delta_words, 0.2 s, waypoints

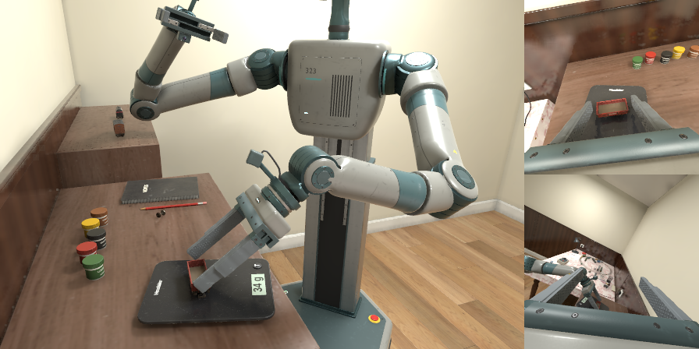R -152 -13 933, 31 7 -95, -89 -32 -32, 128. L -107 377 556, -76 61 -22, -28 0 96, 88. Camera 436, 0 35 94, 100 0 0

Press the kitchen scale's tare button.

R right 0 tipaway 0 L right 51 up 35 away 27 tipaway 0 close 4
